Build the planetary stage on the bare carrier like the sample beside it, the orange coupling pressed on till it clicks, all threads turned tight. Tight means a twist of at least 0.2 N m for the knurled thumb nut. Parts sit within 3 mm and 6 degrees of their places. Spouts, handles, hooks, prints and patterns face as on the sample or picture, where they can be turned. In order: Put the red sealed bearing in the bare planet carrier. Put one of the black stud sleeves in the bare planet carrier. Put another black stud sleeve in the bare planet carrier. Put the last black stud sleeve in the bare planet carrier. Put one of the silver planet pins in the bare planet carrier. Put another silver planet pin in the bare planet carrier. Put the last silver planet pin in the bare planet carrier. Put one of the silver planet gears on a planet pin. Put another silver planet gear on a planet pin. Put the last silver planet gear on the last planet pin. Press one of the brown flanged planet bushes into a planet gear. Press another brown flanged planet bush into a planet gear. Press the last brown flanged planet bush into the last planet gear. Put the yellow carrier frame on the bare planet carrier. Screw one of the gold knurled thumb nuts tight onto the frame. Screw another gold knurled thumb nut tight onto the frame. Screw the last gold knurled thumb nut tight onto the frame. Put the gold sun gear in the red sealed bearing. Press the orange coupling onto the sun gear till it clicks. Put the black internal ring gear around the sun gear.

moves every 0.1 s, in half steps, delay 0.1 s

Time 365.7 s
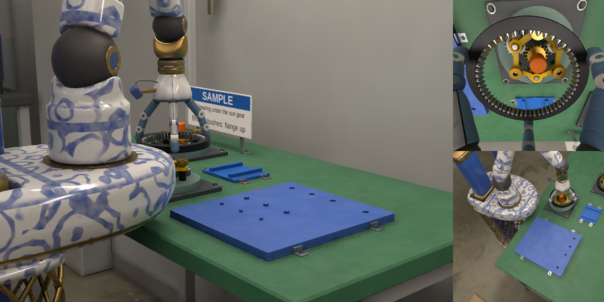C512 R467569601501600500489500599142t500410642i576544643m424544642e452441554

R474508501
hold
R498496500
hold
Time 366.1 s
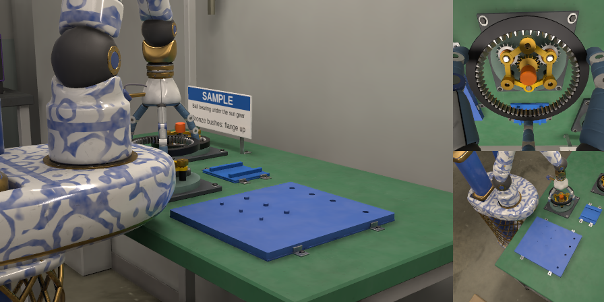C512 R462571601501600500488500599142t500410642i576544643m424544642e450442555

hold
R502502500500502500500
R502512502
R502520502500502502500
R500522500
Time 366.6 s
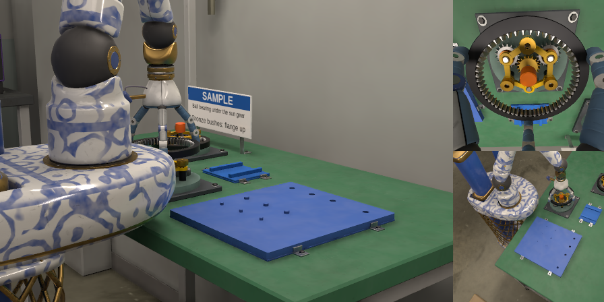C512 R463572601501600500489500599142t500410642i576544643m424544642e451443557

R500524498i475484508
R500526498
R500524500
R500516500
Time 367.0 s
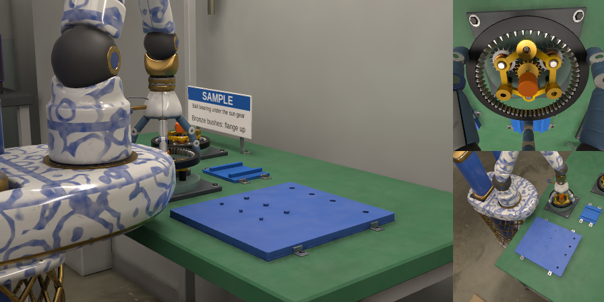C512 R463579601500600500490500599142t500410642i576544643m424544642e453446562

R498506498
hold
R500494500
hold
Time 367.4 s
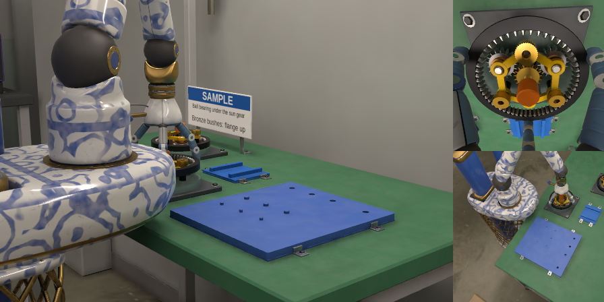C512 R463582602500600500490500599142t500410642i576544643m424544642e453447564

hold
R500496500
R500498500
R500502500
R500506498
R500506498
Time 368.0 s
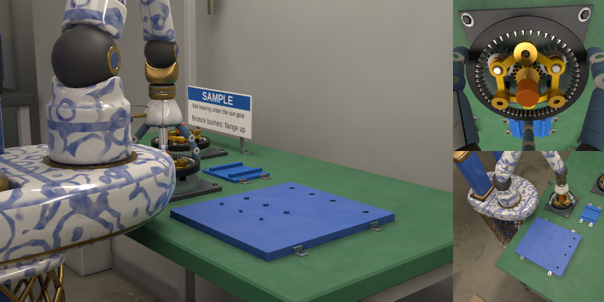C512 R463583602500600500490500599142t500410642i576544643m424544642e454448565

R500506500
R500506500t500522507i476483508m523484508
R500506500
R500506500
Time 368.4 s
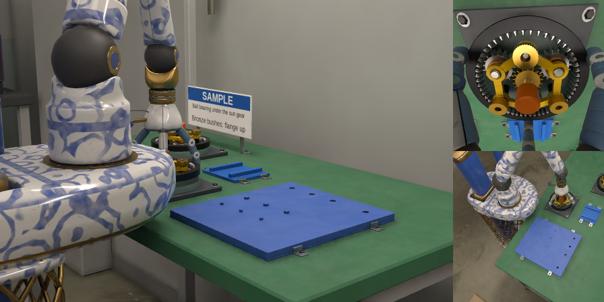C512 R463585602500600500490500599142t500410642i576544643m424544642e454449567

R500506500
R500506498
R500506498
R500506498
